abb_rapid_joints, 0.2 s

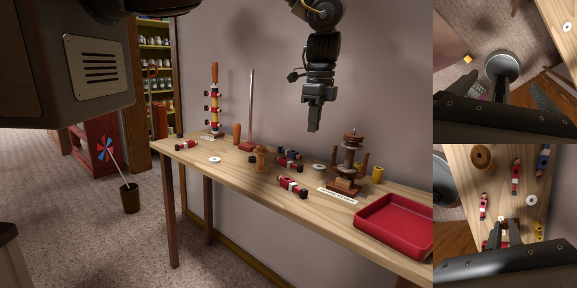R joints 111 8 118 104 55 13 100, 423 -547 909, 0 0 -100, 85 -52 0, 15. L joints 138 3 -106 133 -47 26 -138, 314 38 1068, 0 0 -100, 0 -100 0, 110. Torso joints 712. Camera -251 -378 1081, 93 15 -33, 16 -99 -1
T_ROB_R: MoveAbsJ [111.1,8.4,118.4,104.5,54.6,12.9,99.9], vmax, fine, tool0;
T_ROB_R: g_MoveTo 15.2;
T_ROB_L: MoveAbsJ [137.7,3.5,-106.2,132.6,-47.4,26.4,-137.5], vmax, fine, tool0;
T_ROB_L: g_MoveTo 110.0;
Set_torso [712.3];

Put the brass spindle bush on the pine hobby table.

T_ROB_R: MoveAbsJ [103.1,7.2,120.3,103.3,56.3,5.6,78.7], vmax, fine, tool0;
T_ROB_R: g_MoveTo 0.0;
